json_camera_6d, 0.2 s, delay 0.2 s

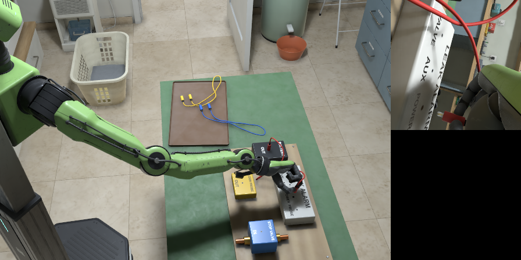R 340 199 1514, 62 78 -11, 71 -49 50, 0, tips 17 35 106, 19 56 108, 7 45 63, -10 44 55. Base. Camera 1336, -3 -70 -72
{"arm": {"position": [0.340, 0.199, 1.514], "rotation": [-0.333, 0.390, 0.858, 0.711, -0.494, 0.501], "gripper": 0.000, "thumb": [0.017, 0.035, 0.106], "index": [0.019, 0.056, 0.108], "middle": [0.007, 0.045, 0.063], "ring": [-0.010, 0.044, 0.055]}, "base": [0.000, 0.000, 0.000]}

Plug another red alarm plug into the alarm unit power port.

{"arm": {"position": [0.340, 0.207, 1.523], "rotation": [-0.328, 0.417, 0.848, 0.667, -0.533, 0.520], "gripper": 0.000, "thumb": [0.021, 0.057, 0.092], "index": [0.024, 0.035, 0.093], "middle": [0.007, 0.046, 0.063], "ring": [-0.010, 0.044, 0.054]}, "base": [0.000, 0.000, 0.000]}
